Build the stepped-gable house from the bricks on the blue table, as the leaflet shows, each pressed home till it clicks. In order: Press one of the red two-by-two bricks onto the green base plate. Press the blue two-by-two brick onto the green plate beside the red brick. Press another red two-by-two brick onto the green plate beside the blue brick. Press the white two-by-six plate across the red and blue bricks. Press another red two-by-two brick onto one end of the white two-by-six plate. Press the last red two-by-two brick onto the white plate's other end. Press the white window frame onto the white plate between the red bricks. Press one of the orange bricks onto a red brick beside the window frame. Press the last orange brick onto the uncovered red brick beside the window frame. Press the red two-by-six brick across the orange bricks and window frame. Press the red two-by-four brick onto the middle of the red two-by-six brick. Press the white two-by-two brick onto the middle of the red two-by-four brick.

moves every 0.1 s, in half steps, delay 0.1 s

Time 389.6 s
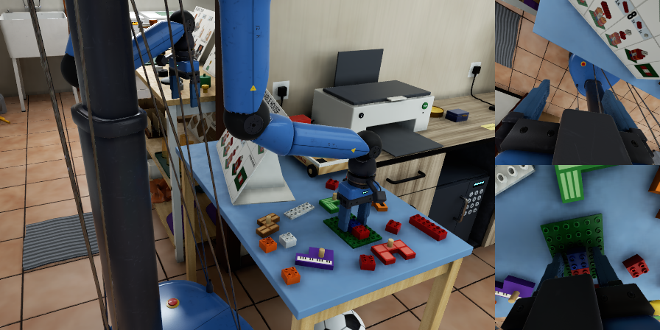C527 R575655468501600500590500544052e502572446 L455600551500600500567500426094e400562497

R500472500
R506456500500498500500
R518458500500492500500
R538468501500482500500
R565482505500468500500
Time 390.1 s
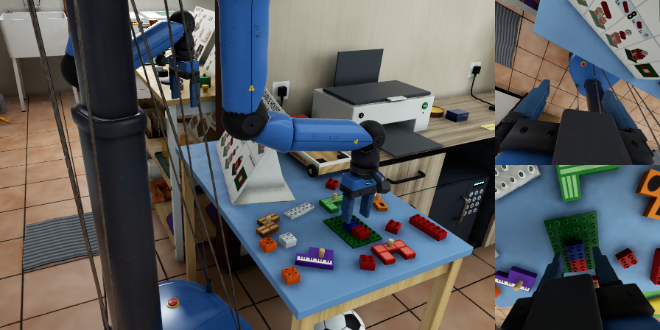C527 R577648468501600500589499546052e502572446 L455600551500600500567500426094e400562497

R585492506500460500500
R583498504498460501500
R572504504498464501500
R558510503500472500500
R542514503502480499500
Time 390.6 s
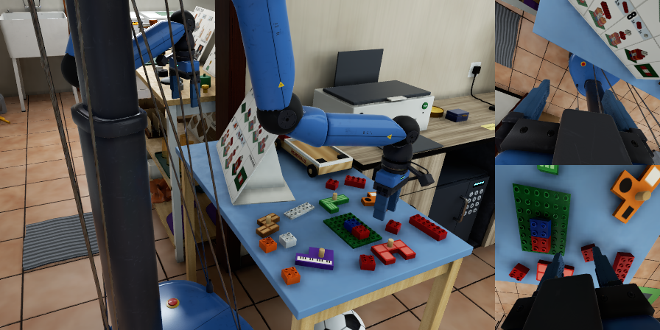C527 R597646469500600500568500574052e521570451 L455600551500600500567500426094e400562497

R523520502502490499500
R508522501499496498500
R503512500
hold
hold
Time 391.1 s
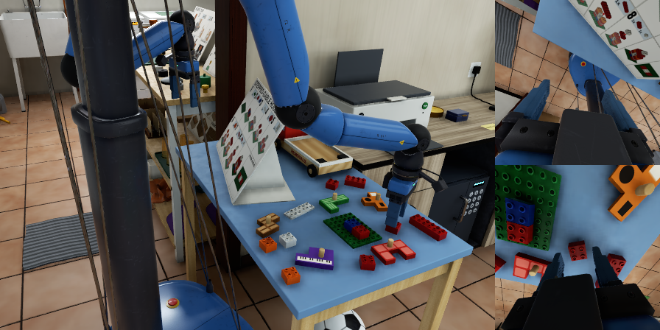C527 R603651470500600500560500580052e529568452 L455600551500600500567500426094e400562497

R499500498
R499504498
R500516500
R501526502
R500524500
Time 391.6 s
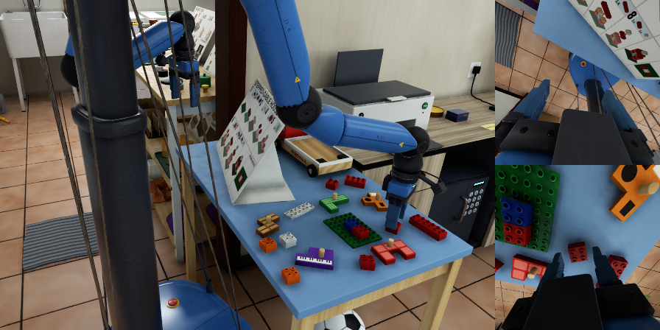C527 R603653469500600500560500580052e530567452 L455600551500600500567500426094e400562497

R500518500500500500460
R500510500500500500460
R500504500500500500460
R500502500
R500500500500500500460
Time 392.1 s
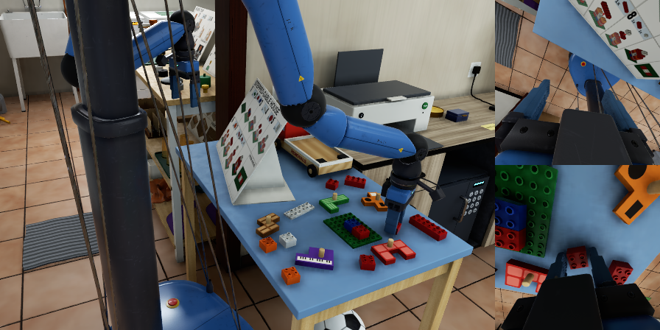C527 R603657469500600500560500580035e532567453 L455600551500600500567500426094e400562497

R500500500500500500490
R500500500500500500490
R500500500500500500490
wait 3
R497476500500502500500
R491454502500508500500
R473448505500516500500
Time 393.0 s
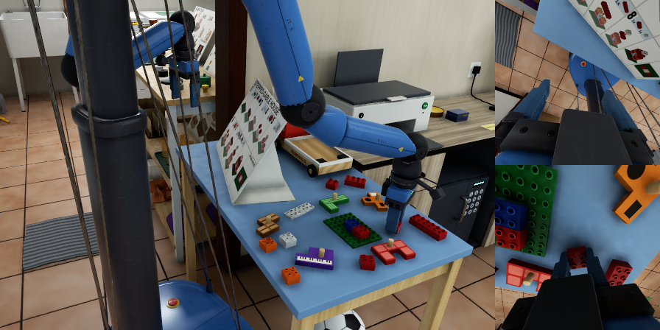C527 R603655470500600500560500580030e531567453 L455600551500600500567500426094e400562497

R451452508500524500500
R428466512501530502500
R415482515501536502500
R415496515500534500500
R422502514500530500500
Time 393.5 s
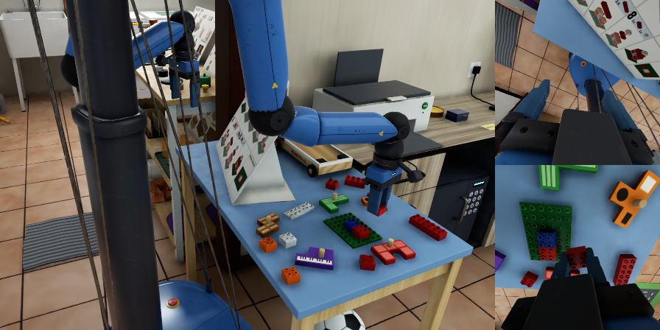C527 R588644472501600500578500562030e513571449 L455600551500600500567500426094e400562497

R435508511501524502500
R450512509501518502500
R468518506500512500500
R483520504500508500500
R491514502
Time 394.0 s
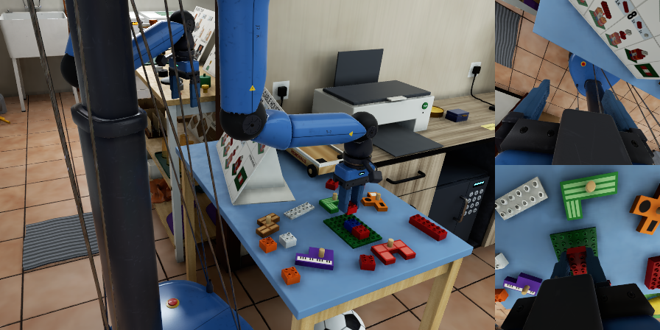C527 R573647475501600500589499545030e500572445 L455600551500600500567500426094e400562497

hold
hold
hold
R502502499
R502508499500498500500
R500518500
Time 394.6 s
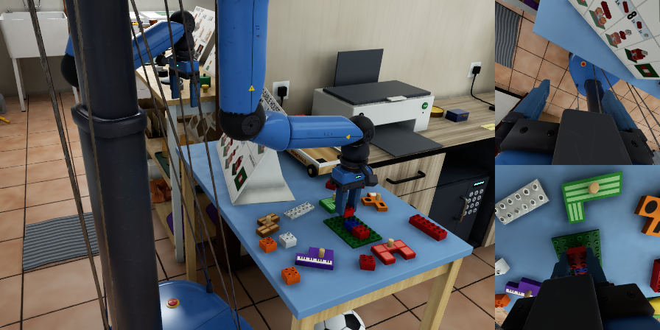C527 R572649476501600500590500543030e500572445 L455600551500600500567500426094e400562497

R502524499
R500520497
R502510499
R502504499
R502502499
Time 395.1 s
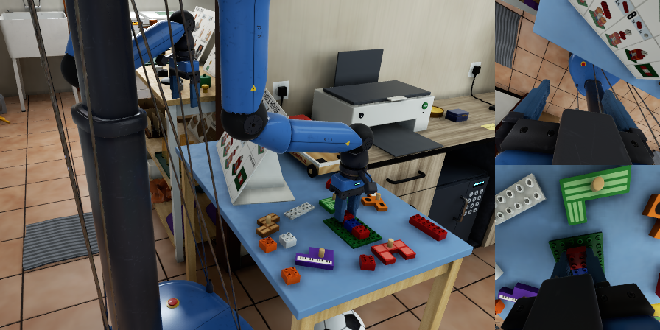C527 R572654475500600500590500544030e501572445 L455600551500600500567500426094e400562497

R500504500
R500506500
R500508500
R500512500
R500516500
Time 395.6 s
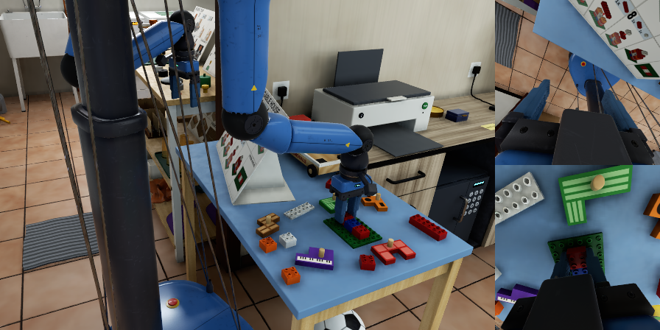C527 R572655475501600500590500544030e501572446 L455600551500600500567500426094e400562497

R500516500
R500514500
hold
R500508500
R500502500
